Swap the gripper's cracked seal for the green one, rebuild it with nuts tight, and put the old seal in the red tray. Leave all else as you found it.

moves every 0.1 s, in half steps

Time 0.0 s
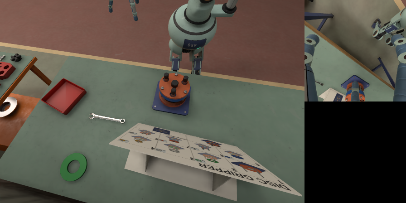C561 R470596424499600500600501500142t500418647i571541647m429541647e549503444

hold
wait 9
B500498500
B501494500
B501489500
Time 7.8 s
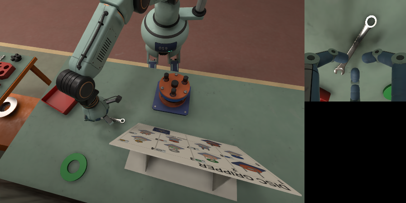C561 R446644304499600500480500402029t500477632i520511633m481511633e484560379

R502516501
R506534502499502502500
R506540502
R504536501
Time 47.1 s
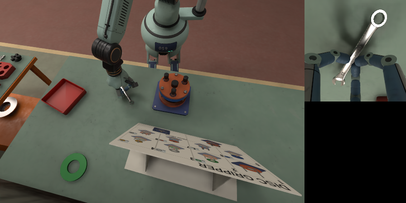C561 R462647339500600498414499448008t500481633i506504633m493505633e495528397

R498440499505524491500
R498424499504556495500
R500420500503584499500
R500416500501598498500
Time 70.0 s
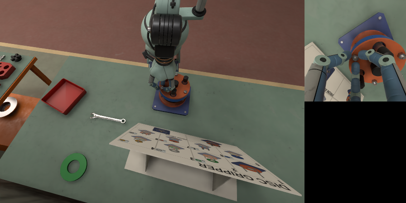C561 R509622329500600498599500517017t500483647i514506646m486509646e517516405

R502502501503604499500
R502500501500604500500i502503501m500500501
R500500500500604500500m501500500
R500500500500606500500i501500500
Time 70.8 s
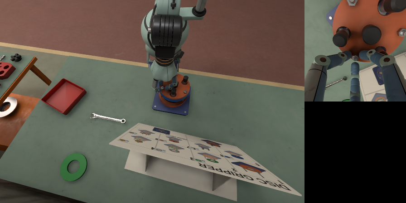C561 R509623330500600499517499401019t500483647i516508647m484509647e517516405

R500500500500604500500
R499500497500606500500
R501502498501604498500i501504501
R500502500500604500500i500502501
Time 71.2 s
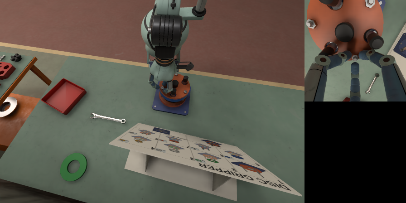C561 R509623329500600499442499418019t500483647i515509646m484509647e517516405

R500500500500604500500i500501500
R500500500500604500500i500499500
R500500500500606500500
R500500500500604500500
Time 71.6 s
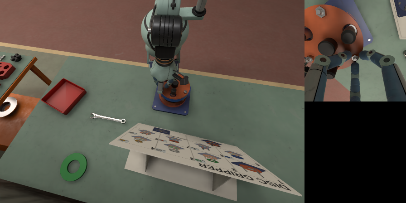C561 R509623329500600499404500473019t500483647i515509647m484509647e517516405

R500500500500604500500
R500500500500604500500
R500500500500604500500
R500500500500602500500
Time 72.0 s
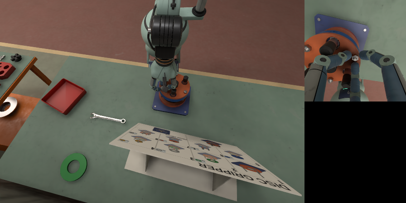C561 R509623329500600499419501558019t500483647i515509647m485509647e517516405

R500500500500602500500
R502500501500604500500m498499500
R502502501500598500500
R502502501500562500500
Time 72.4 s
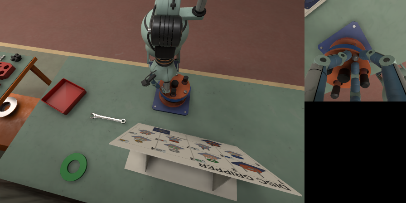C561 R509623329500600499481501598019t500483647i515509647m485508647e517516405

R500504500500522500500t500506500i496498500m505497500
R500502500
Rt500506500i495497500
Rt500501500i495497500m501500500
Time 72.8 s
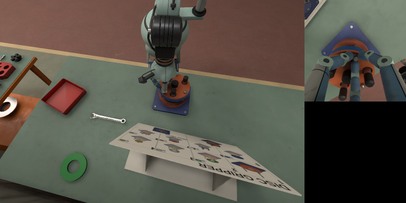C561 R509623329500600499491501600011t500487648i512507647m488507648e517516405

Rt500504497i496498497m505497497
Rt500507496i494496495m508496495
R500502500500492500500i494497496m508496496
R500502500500456500500t500505498i496498498m505497498
R500500500500418500500
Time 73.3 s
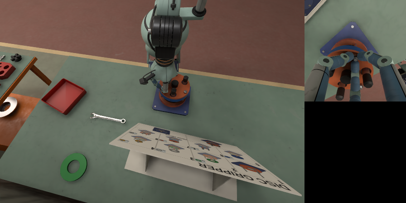C561 R509623329500600499477501597010t500488647i511507646m489506647e517516405

R500500500500400500500
R500502500500396500500i496496498m506498497
R499502502500396500500t500505498i496496498m507499497
R499502502500396500500
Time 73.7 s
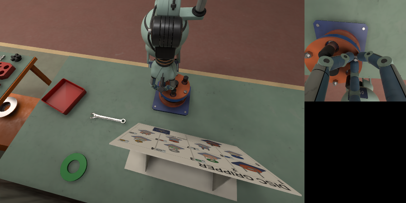C561 R509623330500600499416501554008t500488646i511507646m489505646e517516405

R498502499500396500500i496495497
R498502499500396500500
R498502499500396500500
R500502500500396500500
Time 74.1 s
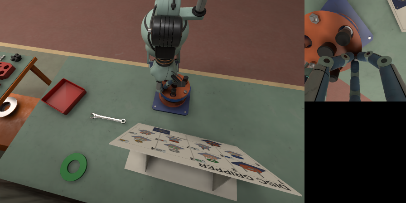C561 R509623330500600499402500479008t500489647i511506646m489505646e517516405

R500502500500396500500
R501502498500394500500
R501502498500394500500
R501502498500396500500
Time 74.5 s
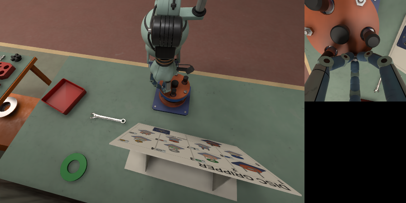C561 R509623330500600499446499416008t500489646i511506645m489505647e517516405

R501502498500396500500
R501502498500396500500
R501502498500396500500
R501502498500396500500i497497499m508498497
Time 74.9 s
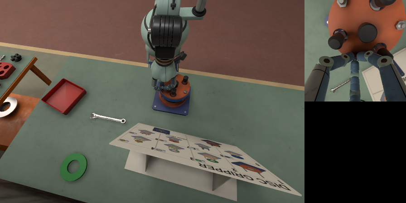C561 R509623330500600499521499402008t500489646i511506645m489505647e517516405

R500502500500396500500
R502502501500396500500
R503502499500394500500
R502504501500396500500
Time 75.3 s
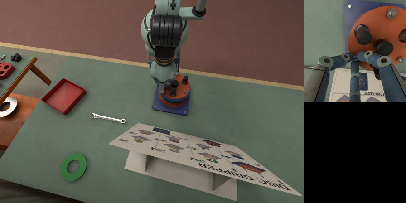C561 R509623329500600499584499446008t500489647i511506646m489505647e517516405

R502504501500396500500
R502502501500396500500
R502504501500396500500
R502504501500396500500
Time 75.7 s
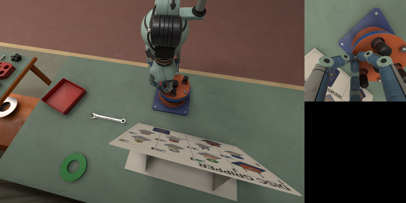C561 R509623329500600499598500520008t500489647i511506646m489505647e517516405

R502504501500394500500
R501504503500394500500
R501504503500398500500
R499504502500404500500t500504498i497498498m506499497
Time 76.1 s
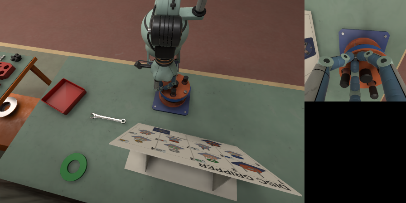C561 R509623329500600499562501578008t500488647i511506646m489505647e517516405

R499504502500438500500t500501499i499499499m502500499
Rt500499500i501501500m499501500
Rt500497500i503502500m497502500
R500502500t500496500i504502500m496502500
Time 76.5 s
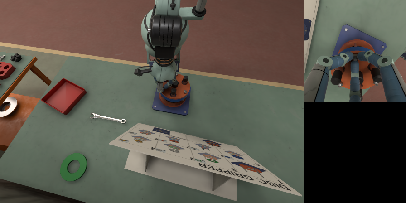C561 R509623329500600499530501595011t500487647i512507646m488506647e517516405

hold
Ri501500500
hold
hold
Rm499501500
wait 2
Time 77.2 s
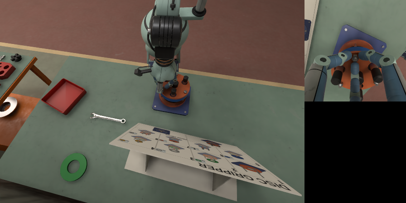C561 R509623329500600499530501595018t500484647i514508646m485508647e517516405

R500498500500542500500
R500496500500586500500
R500498500500604500500t500499500i500501501
R500500500500604500500
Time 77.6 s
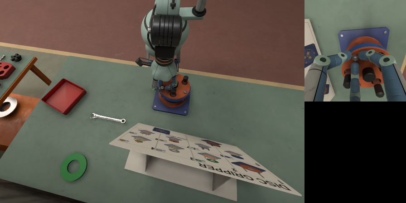C561 R509623329500600499573501568018t500483647i514508646m484508647e517516405

R500500500502604501500i501501501
R501500498500606500500
R501502498500604500500
R502502501500604500500
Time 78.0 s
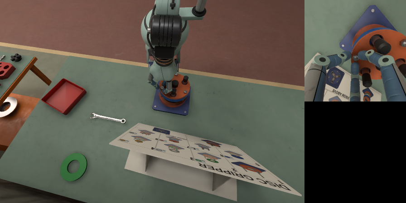C561 R509623329500600499599500488018t500483647i514508646m485508646e517516405

R502500501500606500500i501503500
R500500500500606500500i501501500
R500500500500604500500
R500500500501604498500
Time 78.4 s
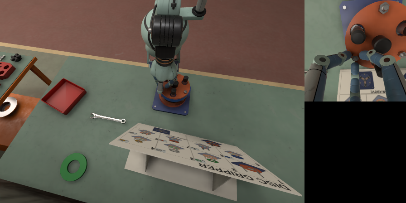C561 R509623330500600499561499421019t500483647i515509646m485508646e517516405

R500500500501604498500
R500500500500604500500
R500500500500604500500
R500500500500604500500
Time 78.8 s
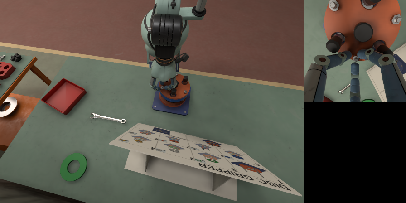C561 R509623330500600498488499401018t500483647i515505646m485508646e517516405

R499500496500604500500
R501502498502604501500i501503501
R500500500500606500500
R500500500500604500500
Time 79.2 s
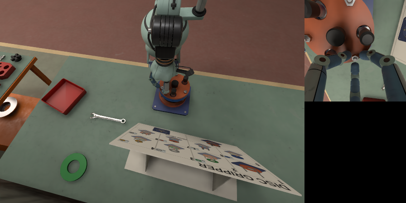C561 R509623329500600499421499439019t500483647i515509647m485508646e517516405

R500500500500604500500
R500500500500604500500i500499500
R500500500500604500500
R500500500500604500500
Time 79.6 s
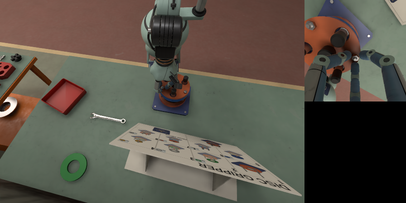C561 R509623329500600499401500512019t500483647i515509647m485508646e517516405

R500500500500604500500
R500500500500604500500
R500500500500602500500
R500500500500604500500
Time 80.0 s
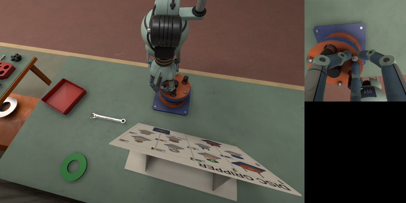C561 R509623329500600499439501579018t500483647i515508647m487509646e517516405

R502500501500604500500
R501502503500596500500
R502502501500562500500
R500504500t500505500i495498500m504498500
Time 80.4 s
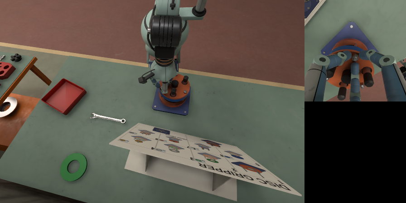C561 R509623330501600499490501600019t500483647i515508647m485508646e517516405

hold
Rt500505500i495498500m504498500
Rt500500499i500499500m505498500
R500502500500500500500t500503498i497498498m503499498
Rt500506497i493496496m506497496
R500502500500492500500
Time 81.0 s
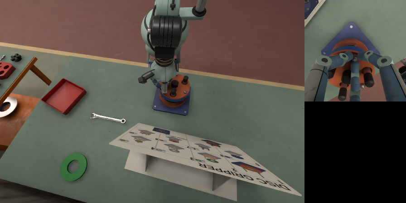C561 R509623330500600499491501600011t500486646i512507647m488506646e517516405

R500500500500456500500t500504499i495497498m503498498
R500500500500418500500i496497498
R500500500500400500500m504498499
R500500500500396500500t500504498i495496497m505498498
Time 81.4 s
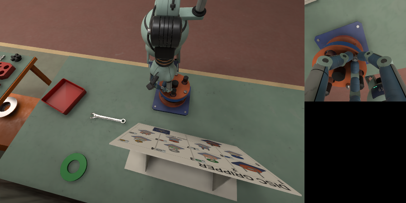C561 R509623329500600499443501582011t500487647i511507647m488506646e517516405

R500502500500396500500t500505498m506498498
R500502500498396499500i494495497m506498497
R500502500498396499500
R500500500500396500500
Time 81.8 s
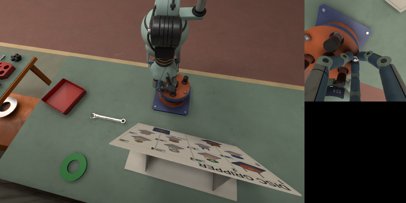C561 R509623329500600499404501528010t500487647i511507646m488507646e517516405

R500500500500394500500i494496497
R500502500500394500500
R500502500500396500500
R500500500500396500500
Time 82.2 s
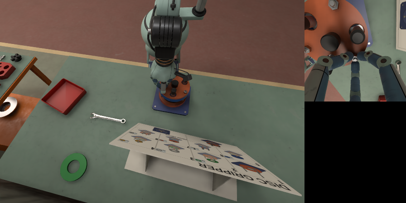C561 R509623329500600499418500443010t500487647i511506647m489507646e517516405

R500500500500396500500
R500502500500396500500
R500502500500396500500
R500500500500396500500
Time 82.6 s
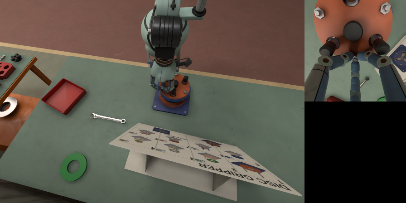C561 R509623330500600499482499402010t500487647i511506647m489507646e517516405

R500500500500396500500
R500502500500394500500
R500502500500396500500
R500502500500394500500m504496498
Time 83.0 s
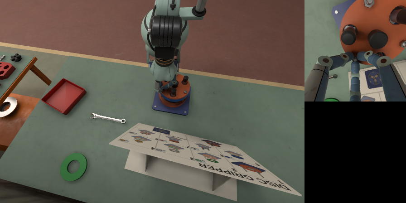C561 R509623330500600499557499418010t500487647i511506647m489507646e517516405

R500502500500396500500
R500500500500396500500
R500500500500396500500
R500502500500396500500
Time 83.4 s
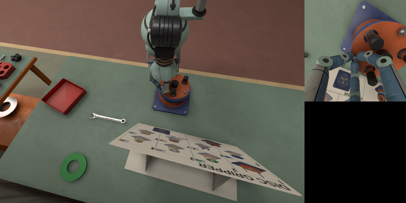C561 R509623330500600499598500482010t500487647i511507646m488506646e517516405

R500502500500396500500
R500502500500396500500
R500502500498396499500
R500502500498398499500
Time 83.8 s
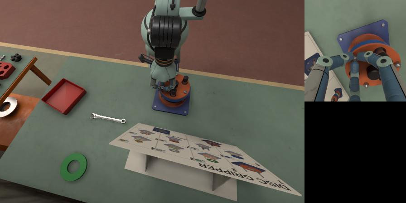C561 R509623330501600499582500557010t500487647i511507646m488505646e517516405

R500502500499396502500m506498497
R500502500499402502500t500504498i496497498m504498498
R500502500500440500500t500501499i499499499m501499499
R500500500500478500500t500499500i501501500m499500500
